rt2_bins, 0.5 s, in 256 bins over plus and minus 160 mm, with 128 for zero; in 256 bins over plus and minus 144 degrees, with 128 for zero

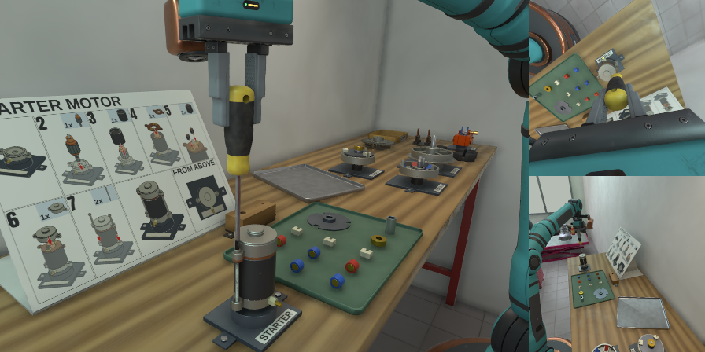R 560 456 286, 0 0 -100, 55 83 0, 30. Camera 387 825 339, 34 -90 -29, -93 -36 3

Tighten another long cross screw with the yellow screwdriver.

0 128 127 147 128 128 161 202
